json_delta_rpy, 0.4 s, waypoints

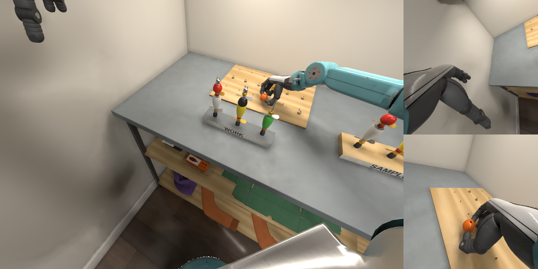R 597 -444 877, 9 37 -93, 99 -16 3, 15, tips 17 24 107, 18 64 108, 7 44 73. L 500 92 1245, 3 14 -99, -100 6 -2, 96, tips 15 12 123, 21 -106 124, 4 -106 125. Base. Head -19 50. Camera 153 -25 1327, 60 -21 -77, -33 -95 0

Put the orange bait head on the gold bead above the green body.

{"right": {"position": {"x": -45.1, "y": 25.9, "z": 70.4}, "rotation": {"roll": -0.1, "pitch": -0.1, "yaw": -5.8}, "grip": 0.11, "thumb": {"thumb_x": 0.1, "thumb_y": 2.6, "thumb_z": -1.0}, "index": {"index_x": 0.8, "index_y": -3.5, "index_z": -2.3}, "middle": {"middle_x": 0.0, "middle_y": 0.0, "middle_z": -5.3}}, "left": {"position": {"x": -0.1, "y": 0.0, "z": 0.0}}, "base": {"forward": 0.1, "left": -0.1, "turn_left": 0.0}, "head": {"pan": 0.2, "tilt": 0.0}}
